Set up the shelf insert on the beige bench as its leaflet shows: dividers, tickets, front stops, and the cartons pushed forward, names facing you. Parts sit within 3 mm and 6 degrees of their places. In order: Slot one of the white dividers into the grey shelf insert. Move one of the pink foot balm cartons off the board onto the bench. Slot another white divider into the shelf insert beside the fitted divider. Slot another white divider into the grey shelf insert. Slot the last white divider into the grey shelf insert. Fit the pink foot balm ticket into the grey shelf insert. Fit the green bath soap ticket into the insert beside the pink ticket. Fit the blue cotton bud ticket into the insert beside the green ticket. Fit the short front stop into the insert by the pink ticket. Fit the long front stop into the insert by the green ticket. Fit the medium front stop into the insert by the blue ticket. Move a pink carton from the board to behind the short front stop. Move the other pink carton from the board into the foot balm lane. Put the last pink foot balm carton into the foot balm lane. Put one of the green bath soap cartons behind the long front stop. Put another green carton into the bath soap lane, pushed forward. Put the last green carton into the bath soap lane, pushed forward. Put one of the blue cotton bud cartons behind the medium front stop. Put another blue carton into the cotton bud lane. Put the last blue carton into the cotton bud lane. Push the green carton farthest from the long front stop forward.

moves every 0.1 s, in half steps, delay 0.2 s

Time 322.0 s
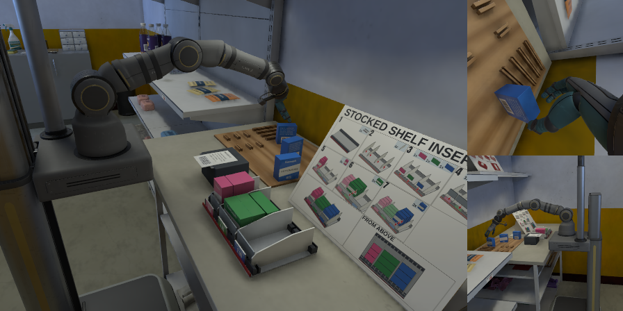C526 R554598531551586490495514599048t512508605i518569605m503570605e466533476

R500532498t500505500i500495500m501495500
R500522498
R500510500t500505500i500495500m500495500
Rt500504500i500495500m500495500
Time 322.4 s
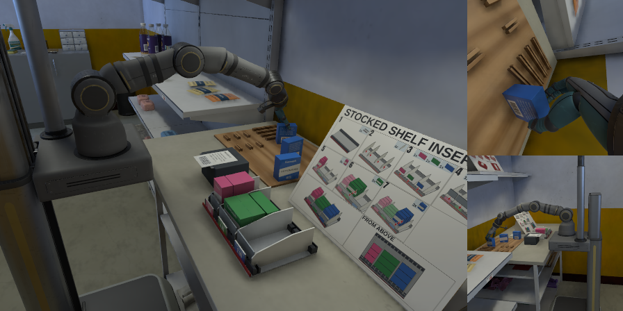C526 R554604531551586490495514599041t513512605i518566605m504566605e467536476

Rt500504500i500495500m500495500
Rt500505500i500495500m500495500
Rt500505500i500494500m500495500
Rt500500499i500499500m500495500
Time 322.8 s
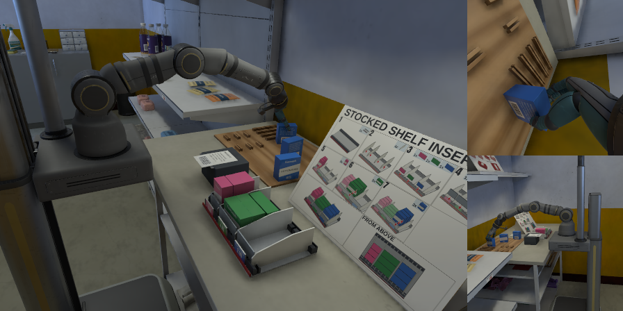C526 R554604531551586490495514599033t513515605i518561606m504561605e467536476

Rt500504499i500497499m500499499
R500498498t501509498i499495499m500499499
R500494498t501512498
R500486498m500498499
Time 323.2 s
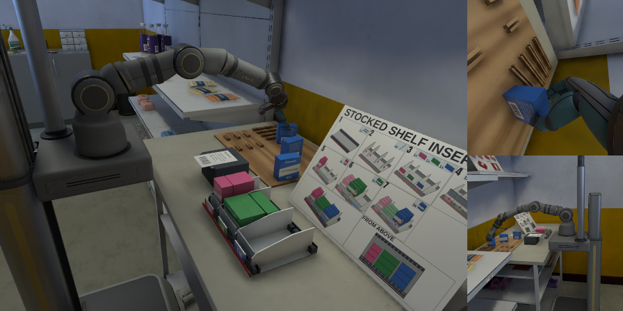C526 R554605531551586490495514599031t513515605i518559605m504559605e467536476

R500474498t500509499i500494499m500497499
R500450498i500493498
R500428500
R500410500
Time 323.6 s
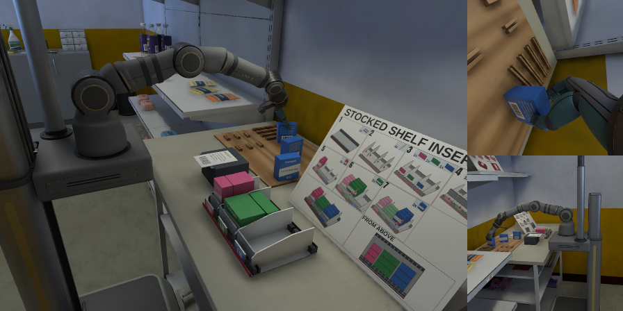C526 R554602531551586490495514599030t513517605i518560606m504560605e467535476

R500404500
R498402498
R498406498
R498430498
